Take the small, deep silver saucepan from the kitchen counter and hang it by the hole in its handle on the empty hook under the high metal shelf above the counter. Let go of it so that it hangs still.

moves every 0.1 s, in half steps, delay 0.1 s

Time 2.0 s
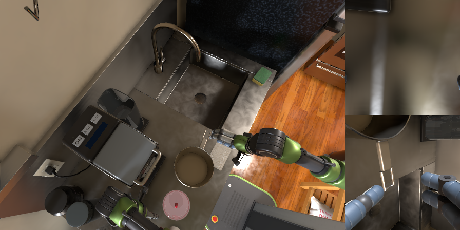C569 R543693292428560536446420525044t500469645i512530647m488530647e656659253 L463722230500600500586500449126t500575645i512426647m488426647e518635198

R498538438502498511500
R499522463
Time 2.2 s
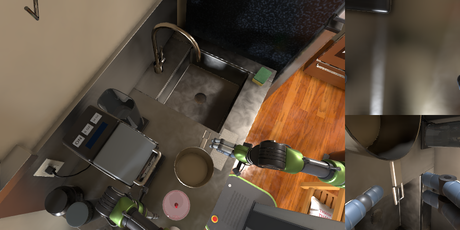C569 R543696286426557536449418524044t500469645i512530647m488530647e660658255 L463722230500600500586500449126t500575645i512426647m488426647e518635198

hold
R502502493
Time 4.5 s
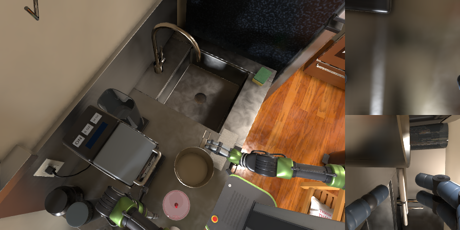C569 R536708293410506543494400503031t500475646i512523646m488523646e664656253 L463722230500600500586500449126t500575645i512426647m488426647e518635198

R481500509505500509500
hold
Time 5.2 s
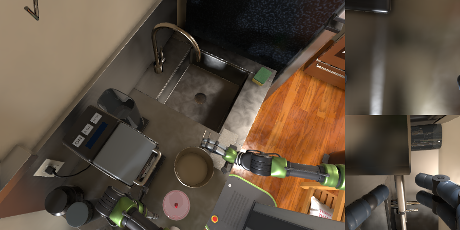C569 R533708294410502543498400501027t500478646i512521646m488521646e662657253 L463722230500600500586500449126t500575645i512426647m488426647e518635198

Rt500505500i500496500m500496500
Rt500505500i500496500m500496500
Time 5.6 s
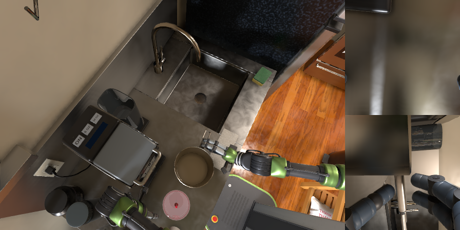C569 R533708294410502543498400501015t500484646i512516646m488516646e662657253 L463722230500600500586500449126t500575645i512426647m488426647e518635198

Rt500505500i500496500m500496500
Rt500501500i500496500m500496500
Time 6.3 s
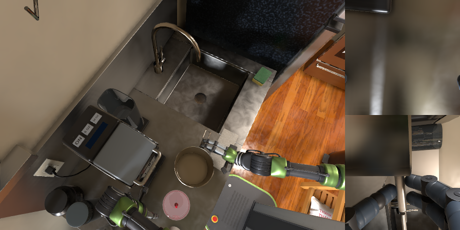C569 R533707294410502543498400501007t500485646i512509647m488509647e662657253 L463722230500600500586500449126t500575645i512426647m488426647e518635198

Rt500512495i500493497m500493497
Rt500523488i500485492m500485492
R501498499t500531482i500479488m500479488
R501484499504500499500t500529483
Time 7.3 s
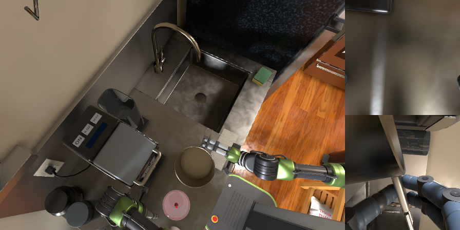C569 R532690292409502541490402483004t500487645i512506645m488511646e666656255 L463722230500600500586500449126t500575645i512426647m488426647e518635198

R508366512519472494500
R509362516516464497500i500484491m500473486
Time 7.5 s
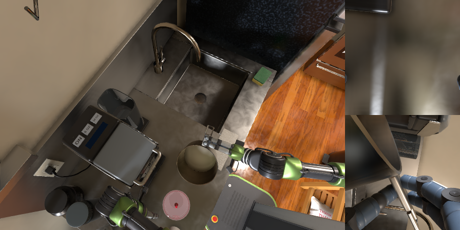C569 R533679293406503535488404475004t500487645i512506645m488511646e668655253 L463722230500600500586500449126t500575645i512426647m488426647e518635198

R508358515513458499500
R502358509513456502500
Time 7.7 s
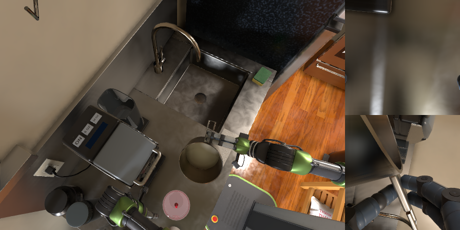C569 R533668295403503524490405470004t500487645i512506645m488511646e667654247 L463722230500600500586500449126t500575645i512426647m488426647e518635198

R497360503511454504500
R489364496510452505500
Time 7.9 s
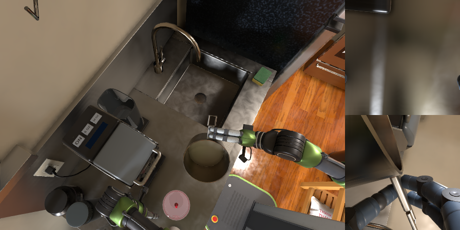C569 R533653295400502508495406465004t500487645i512506645m488511646e663656243 L463722230500600500586500449126t500575645i512426647m488426647e518635198

R482364492510452505500
R477364489511454506500
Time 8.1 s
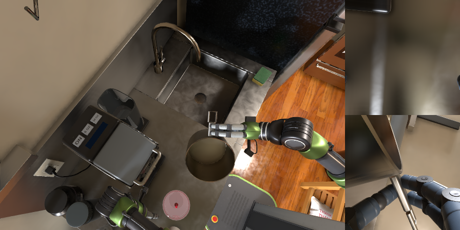C569 R531645294400501497500407463004t500487645i512506645m488511646e655658244 L463722230500600500586500449126t500575645i512426647m488426647e518635198

R471364488511456506500
R462368491514460507500
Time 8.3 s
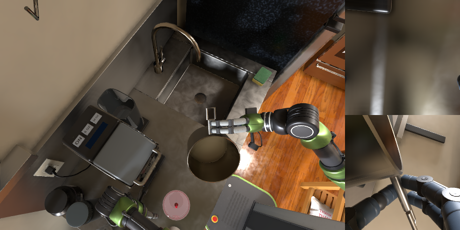C569 R529633293401500484507409460004t500487645i512506645m488511646e645661249 L463722230500600500586500449126t500575645i512426647m488426647e518635198

R455368492518466508500
R450370491521474508500
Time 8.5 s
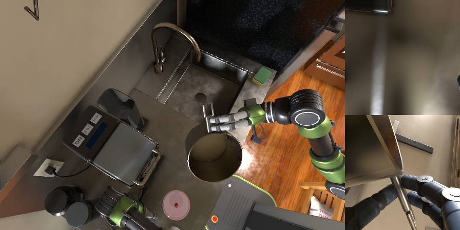C569 R525622292404499474513411456004t500487645i512506645m488511646e634662258 L463722230500600500586500449126t500575645i512426647m488426647e518635198

R444372491524480509500
R437374489528486510500
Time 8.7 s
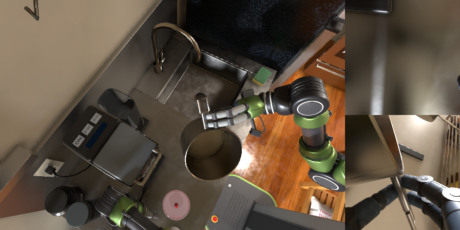C569 R520612292405499467518415451004t500487645i512506645m488511646e622662266 L463722230500600500586500449126t500575645i512426647m488426647e518635198

R431378489531492510500
R427382490533496513500
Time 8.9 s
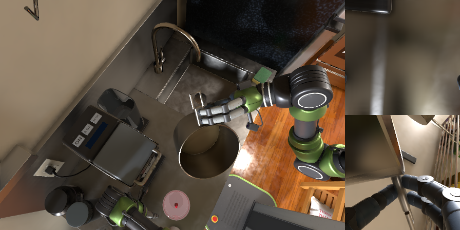C569 R514602291407499464522420444004t500488644i512506645m488510646e611659273 L463722230500600500586500449126t500575645i512426647m488426647e518635198

R423384488536500514500
R418388489537504515500
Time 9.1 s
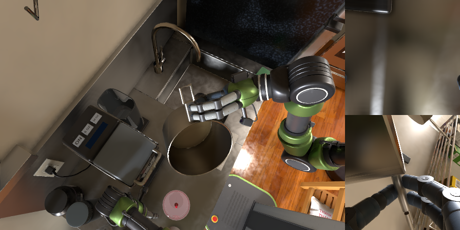C569 R508592290407499463526428436004t500488644i512507645m488510646e600655278 L463722230500600500586500449126t500575645i512426647m488426647e518635198

R414390488539506514500
R411394490540508515500t500527485
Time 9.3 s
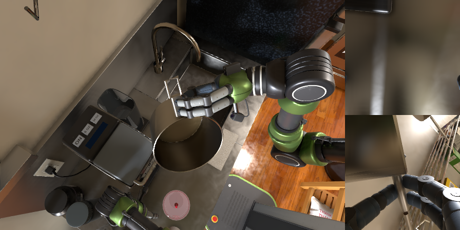C569 R500583289406500465528437428003t500488644i512507645m488510646e590650280 L463722230500600500586500449126t500575645i512426647m488426647e518635198

R410396489542508514500
R414404490540508515500
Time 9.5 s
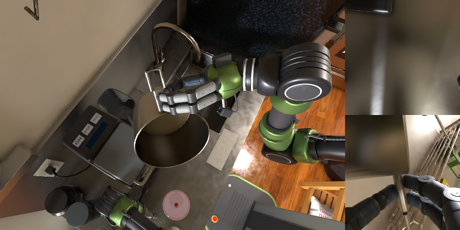C569 R492574289406500466528447420003t500488644i512508646m488509646e580645281 L463722230500600500586500449126t500575645i512426647m488426647e518635198

R421412489538508512500
R438430493531508510500
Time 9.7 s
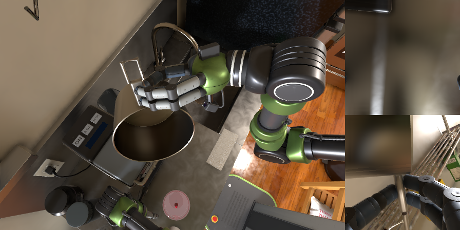C569 R484567288405500468529458414003t500488644i512508646m488509646e573639280 L463722230500600500586500449126t500575645i512426647m488426647e518635198

R457446493524506509500
R478468496i500480490m500477487
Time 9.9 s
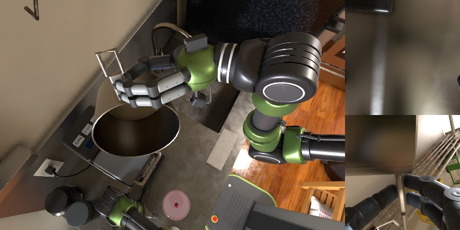C569 R480562287405500470528465410003t500488644i512508646m488508646e568636279 L463722230500600500586500449126t500575645i512426647m488426647e518636198

hold
R503492500501502501500
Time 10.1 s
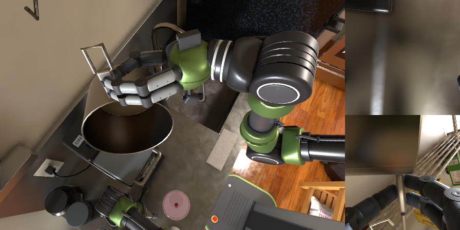C569 R478560287404500471528468409003t500488644i512508646m488508646e567635278 L463722230500600500586500449126t500575645i512426647m488426647e518636198

hold
R504496499
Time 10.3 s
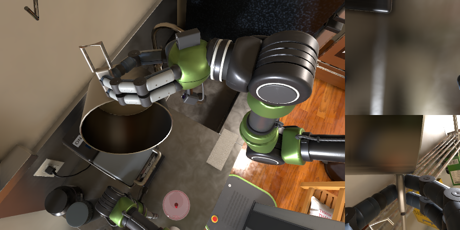C569 R478560287404500471527468409003t500488644i512508646m488508646e567635278 L463722230500600500586500449126t500575645i512426647m488426647e518636198

hold
R497490500501500501500
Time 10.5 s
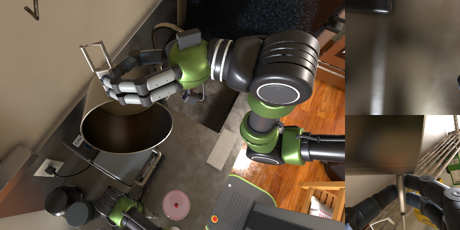C569 R478560287404500471527468409003t500488644i512508646m488508646e567635278 L463722230500600500586500449126t500575645i512426647m488426647e518636198

R486478499501498501500
R470460502504494502500
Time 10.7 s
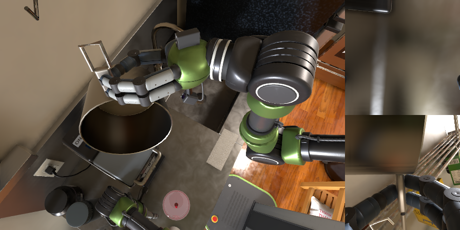C569 R477559287404500471527468409003t500488644i512508646m488508646e566634278 L463722230500600500586500449126t500575645i512426647m488426647e518635198

R452442503504492502500
R444434506504492502500
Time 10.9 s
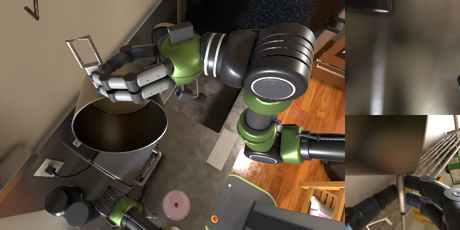C569 R472554288405500468530469410003t500488644i512509646m488508646e562630280 L463722230500600500586500449126t500575645i512426647m488426647e518635198

R446436508504492502500
R455452513
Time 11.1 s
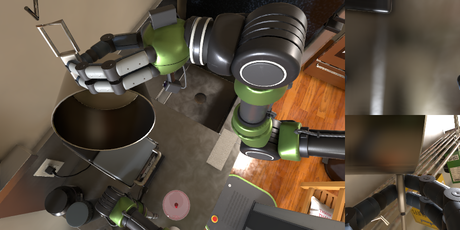C569 R467549288406500466532470410003t500488644i512509646m488508646e558624281 L463722230500600500586500449126t500575645i512426647m488426647e518635198

R473472521503496500500
R487490528
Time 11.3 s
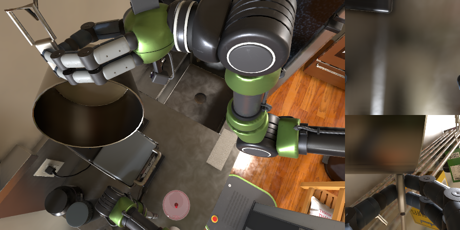C569 R464547289406501465533470410003t500488644i512509646m488508646e556620283 L463722230500600500586500449126t500575645i512426647m488426647e518636198

R494500532
R497508532t500526486i500479489
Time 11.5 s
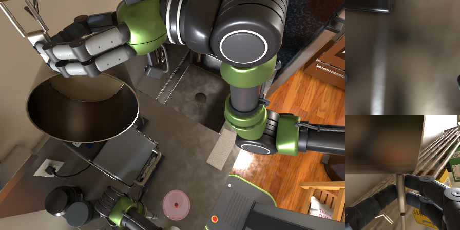C569 R463548292406501465533470411003t500488644i512509646m488508646e556620285 L463722230500600500586500449126t500575645i512426647m488426647e518636198

R495512528
R497514527
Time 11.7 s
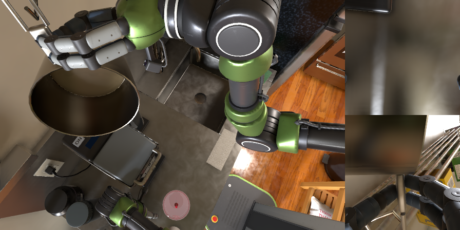C569 R462549295406501465533470411003t500488644i512509646m488508646e557620286 L463722230500600500586500449126t500575645i512426647m488426647e518636198

R496512525
R497512521
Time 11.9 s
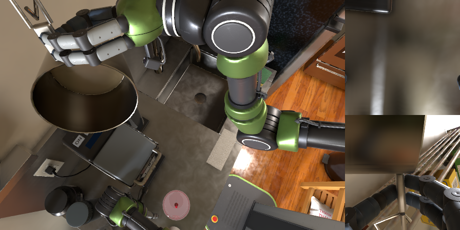C569 R462550297406501465533470411003t500488644i512509646m488508646e558621287 L463722230500600500586500449126t500575645i512426647m488426647e518636198

R499514514
R504516507
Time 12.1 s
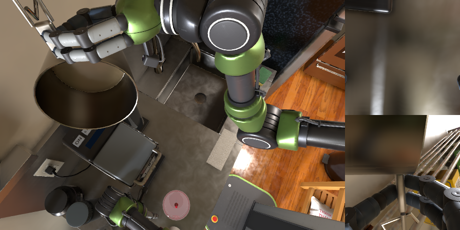C569 R461552299406501465533470411003t500488644i512509646m488508646e558621288 L463722230500600500586500449126t500575645i512426647m488426647e518636198

R504516499
R506510495
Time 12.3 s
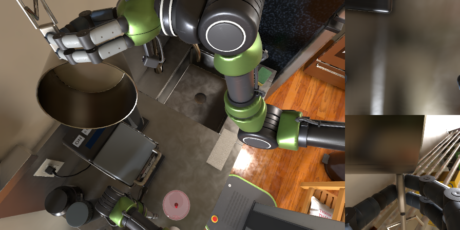C569 R461553299406501465533470411003t500488644i512509646m488508646e559623288 L463722230500600500586500449126t500575645i512426647m488426647e518636198

hold
hold
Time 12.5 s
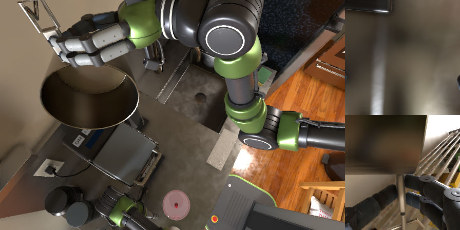C569 R461554299406501465533470411003t500488644i512509646m488508646e560623287 L463722230500600500586500449126t500575645i512426647m488426647e518636198

hold
hold
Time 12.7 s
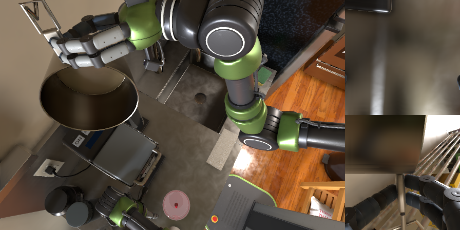C569 R461554299406501465533470411003t500488644i512509646m488508646e560623287 L463722230500600500586500449126t500575645i512426647m488426647e518636198

hold
hold
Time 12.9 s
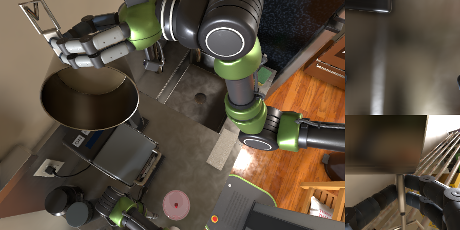C569 R461554299406501465533470411003t500488644i512509646m488508646e560623287 L463722230500600500586500449126t500575645i512426647m488426647e518636198

R506496498
hold
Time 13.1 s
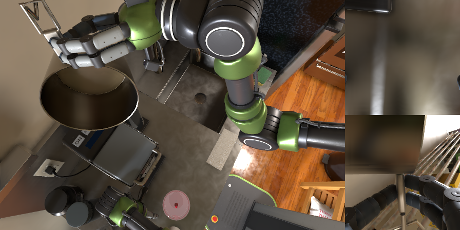C569 R461554299406501465533470411003t500488644i512509646m488508646e560623287 L463722230500600500586500449126t500575645i512426647m488426647e518636198

R507496496
hold
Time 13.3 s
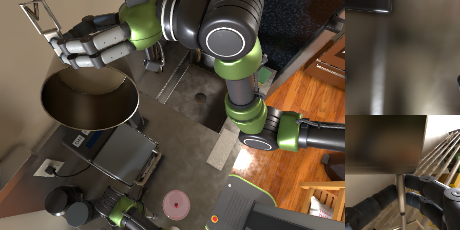C569 R461554299406501465533470410003t500488644i512509646m488508646e560624287 L463722230500600500586500449126t500575645i512426647m488426647e518636198

hold
Ri500478488
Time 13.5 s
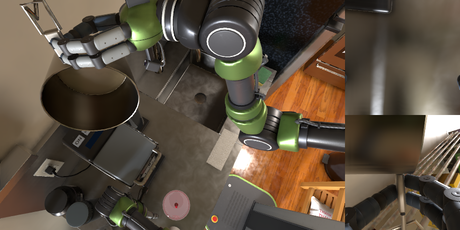C569 R462554299406501465533470411003t500488644i512509646m488508646e560624287 L463722230500600500586500449126t500575645i512426647m488426647e518636198

hold
R504496499t500520491i500483492m500482491
Rt500507497i500494497m500494497
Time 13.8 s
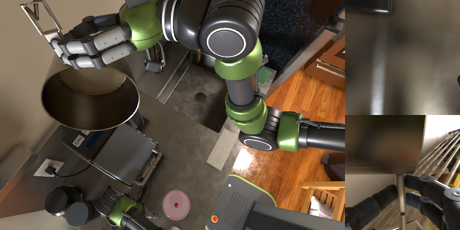C569 R462554299406501465533470411004t500488644i512509646m488508646e560624287 L463722230500600500586500449126t500575645i512426647m488426647e518636198

Rt500499500i500501500m500501500
Rt500498500i500502500m500502500
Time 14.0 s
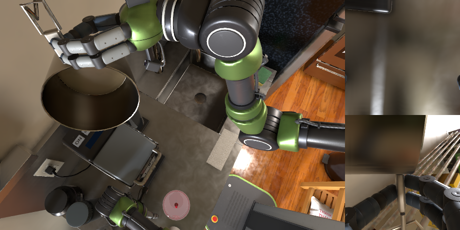C569 R462554299406501465533470410006t500486645i512510646m488509646e560624287 L463722230500600500586500449126t500575645i512426647m488426647e518636198

Rt500498500i500503500m500503500
Rt500497500i500504500m500504500
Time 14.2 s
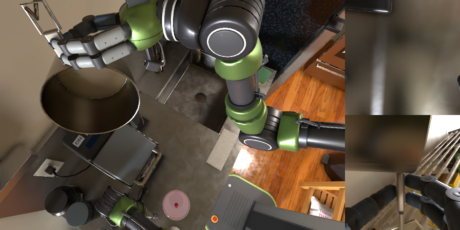C569 R462554298406501465533471410008t500485645i512511646m488510646e560624287 L463722230500600500586500449126t500575645i512426647m488426647e518636198

Rt500487500i500514500m500514501
Rt500478500i500521500m500521501
